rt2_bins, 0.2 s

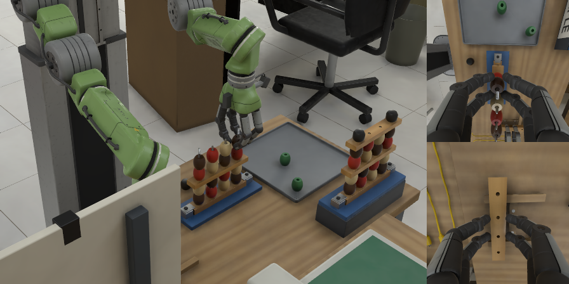R 543 -253 31, 0 0 -100, -1 100 0, 25, tips 18 -20 147, 18 22 147, -18 21 147, -18 -21 147. L 471 63 155, 0 0 -100, 100 1 0, 12, tips 19 15 146, 18 -14 146, -18 -13 146, -18 14 146. Base. Camera 1361 -853 1019, -60 57 -57, 67 74 3

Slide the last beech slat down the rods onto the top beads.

0 128 128 125 128 128 128 233 128 129 127 128 127 127 128 127 127 128 129 127 128 128 136 128 128 128 212 128 128 128 128 128 128 128 128 128 128 128 128 128 128 128
